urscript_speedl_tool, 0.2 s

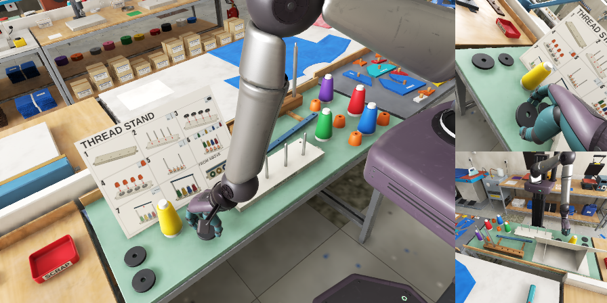R -128 641 459, 0 100 0, -85 0 52, 50, tips 15 13 125, 24 78 126, 7 78 125, -10 41 57, -21 41 52. Base. Camera 690, -7 64 76, 99 11 0

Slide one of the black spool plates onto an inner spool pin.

speedl(in_tool([-0.179, -0.114, -0.095, 0.00, 0.00, 0.07]), a=5)
rq_move(161)
set_thumb([0.000, 0.000, 0.000])
set_index([0.000, 0.000, 0.000])
set_middle([0.000, 0.000, 0.000])
set_ring([0.000, 0.000, 0.000])
set_little([0.000, 0.000, 0.000])
set_base([0.000, 0.000, 0.00])
